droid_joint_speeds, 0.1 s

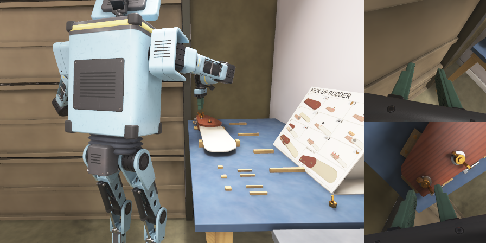R joints 85 33 -80 79 -103 88 139, 540 -213 104, 1 1 -100, -100 8 -1, 30. L joints 20 43 -18 134 -147 66 21, 451 215 168, 75 -35 -57, -42 -91 0, 35. Torso joints 506. Base. Camera -860 -624 348, 91 35 -23, 36 -93 -2

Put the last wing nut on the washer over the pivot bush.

[0.01, 0.00, 0.00, -0.01, 0.01, 0.01, -0.01, 0.73, -0.01, 0.00, 0.01, 0.00, 0.00, 0.00, 0.00, 0.68, 0.000, 0.000, 0.000, 0.00]
